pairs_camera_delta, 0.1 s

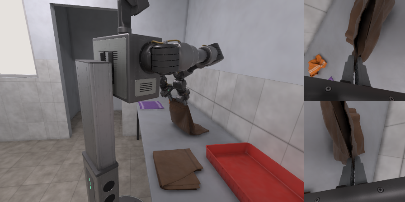R 266 20 1137, 36 65 67, 65 -69 32, 4. L 167 -19 1244, 47 69 56, -61 70 -35, 5. Base. Camera 638, 4 -95 -30

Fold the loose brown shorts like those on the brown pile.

R: position x=-19 y=+26 z=-7 rotation rx=-0.4 ry=+0.0 rz=+0.0 grip=-4 | L: position x=-18 y=+26 z=-6 rotation rx=-0.3 ry=-0.1 rz=+0.4 grip=-5 | base forward=+0 left=+0 turn_left=+0.0
